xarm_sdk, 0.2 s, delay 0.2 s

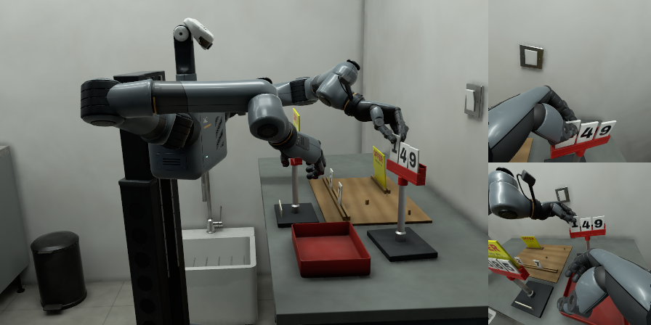R 447 -274 1086, -32 64 -70, 94 31 -15, 40, tips 17 18 124, 26 75 125, 6 75 124, -15 75 121. L 675 -150 1127, 37 -66 -65, -90 -43 -7, 0, tips 17 -38 123, 24 -53 125, 6 -53 124, -13 -52 121. Base. Camera 640 -1351 1384, -28 92 -26, 96 28 -5
right.set_servo_cartesian([446.9, -273.9, 1086.1, -167.9, -44.1, 99.5])
right.set_gripper_position(354)
right.move_thumb(16.8, 18.5, 123.9)
right.move_index(26.1, 75.1, 124.8)
right.move_middle(5.6, 75.0, 124.4)
right.move_ring(-15.1, 75.4, 121.2)
left.set_servo_cartesian([675.3, -150.2, 1127.1, -174.2, -48.9, -68.7])
left.set_gripper_position(0)
left.move_thumb(16.5, -37.8, 123.3)
left.move_index(24.0, -53.3, 125.2)
left.move_middle(5.6, -52.9, 123.6)
left.move_ring(-13.0, -51.7, 120.9)
base.move(0.0, 0.0, 0.0)

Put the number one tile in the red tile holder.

right.set_servo_cartesian([447.1, -273.7, 1086.1, -167.9, -44.1, 99.5])
right.set_gripper_position(349)
right.move_thumb(16.8, 19.0, 123.4)
right.move_index(25.8, 74.3, 124.8)
right.move_middle(5.6, 74.3, 124.3)
right.move_ring(-14.7, 74.6, 121.1)
left.set_servo_cartesian([674.2, -150.2, 1116.7, -174.2, -48.9, -69.4])
left.set_gripper_position(4)
left.move_thumb(18.0, -55.0, 117.2)
left.move_index(23.1, -40.7, 120.1)
left.move_middle(5.6, -49.1, 121.7)
left.move_ring(-13.0, -49.3, 119.9)
